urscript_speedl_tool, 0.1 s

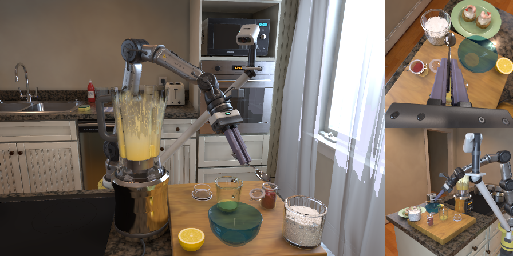R 139 265 696, 38 74 -55, -84 3 -54, 6. Camera 464, 0 25 97, 100 -1 0

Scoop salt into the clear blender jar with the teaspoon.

speedl(in_tool([0.154, -0.104, 0.087, -0.10, -0.24, -0.16]), a=5)
rq_move(254)
